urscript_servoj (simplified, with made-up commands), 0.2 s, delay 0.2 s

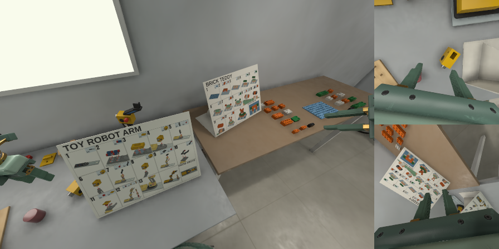R joints 109 98 -89 114 -90 66 87, 477 -422 302, 57 40 -72, -82 18 -55, 27. L joints 71 107 -81 114 -104 75 -11, 324 516 137, 7 -12 -99, 9 -99 13, 64. Torso joints 253. Base. Head 3 46. Camera 183 4 569, 70 3 -72, 5 -100 0
right: servoj([1.9014, 1.7137, -1.5567, 1.9857, -1.5664, 1.1571, 1.5179])
right: rq_move(192)
left: servoj([1.2449, 1.8671, -1.4072, 1.9891, -1.8167, 1.3113, -0.1858])
left: rq_move(107)
set_torso([0.253])
set_base([0.000, 0.000, 0.0000])
set_head([0.0479, 0.7980])

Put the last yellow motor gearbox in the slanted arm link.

right: servoj([1.8980, 1.7121, -1.5624, 1.9833, -1.5647, 1.1498, 1.5170])
left: servoj([1.2057, 1.8201, -1.4735, 2.0706, -2.0356, 1.3295, -0.3016])
set_torso([0.255])
